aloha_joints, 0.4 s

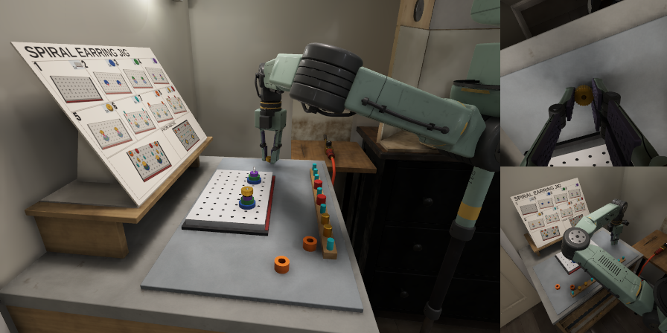R joints -25 109 90 103 71 86 32, 661 -234 44, 0 0 -100, -94 33 0, 22. Torso joints 618. Base. Camera 601 588 345, 14 -91 -38, -99 -14 -1
[-0.432, 1.909, 1.574, 1.795, 1.241, 1.494, 0.555, 0.19, 0.618, 0.000, 0.000, 0.000]

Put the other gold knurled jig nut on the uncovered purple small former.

[-0.517, 1.929, 1.479, 1.792, 1.204, 1.577, 0.337, 0.00, 0.618, 0.000, 0.000, 0.000]
